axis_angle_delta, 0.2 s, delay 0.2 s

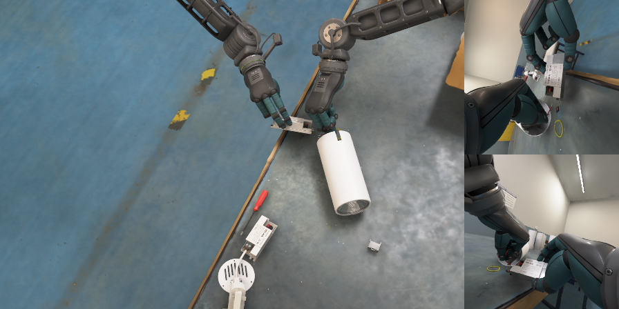R 478 171 42, 35 65 -67, 70 29 65, 34, tips 16 22 124, 24 71 125, 7 71 125, -10 43 56. L 467 281 37, 32 49 -81, -93 33 -16, 0, tips 15 -41 126, 17 -50 125, 6 -44 69, -10 -41 61. Base. Camera 1242 498 1352, -42 -27 -87, -42 90 -8

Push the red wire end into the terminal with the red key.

right position: 0.0 0.0 0.0; gripper: 1.9; thumb: 0.3 2.7 -0.8; index: -0.2 -1.5 -0.4; middle: -0.1 -1.3 -0.4; ring: 0.0 -0.1 0.0
left position: -0.5 -0.5 0.4; rotation: -0.58 0.81 0.00 3.8; thumb: 0.0 -0.7 -0.2; index: 0.1 0.5 -0.2; middle: 0.0 0.0 0.1; ring: 0.0 0.0 0.1
base: 0.0 0.0 0.0
